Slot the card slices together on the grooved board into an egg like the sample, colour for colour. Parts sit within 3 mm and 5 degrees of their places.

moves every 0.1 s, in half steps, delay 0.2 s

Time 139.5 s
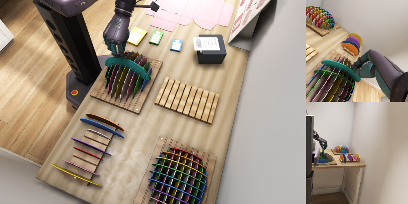C564 R474646371493598484464483409000t515543624i524551626m507552625r490540563l479539557e467525446

R497562499t501507497i499496498m499496498
R497552499r500501499
R498532501
Rt501507498
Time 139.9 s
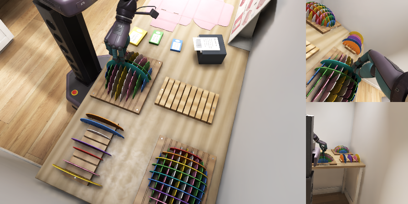C564 R474654371493598484463482409000t515543624i524551626m506551625r490541561l479540555e476532447

hold
hold
hold
hold
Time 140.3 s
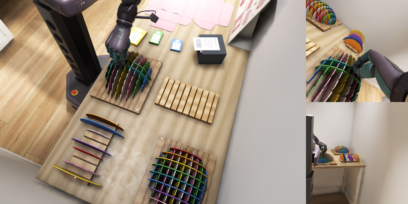C564 R474656371493598484463482409000t515545624i525552626m506552625r490542560l479540555e478533447

hold
R497512499
R497516499
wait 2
Rl500500499
hold
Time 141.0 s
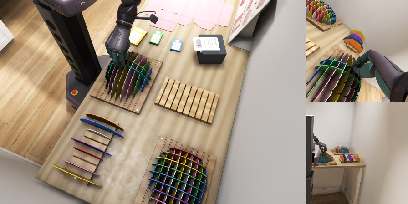C564 R474657371493598483463482409000t516546623i525553626m506551624r490542560l478540554e478534447

hold
Ri498494498
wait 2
R498480496e480482502
R495448487t500500499i498497499m501500500r500500501l500500501e449456494
R485428456t500494500i500502499m501504500r500498503l500500503
R470424423t500491500i500507500m500507500r500498504
R459440395i500509501l500500503
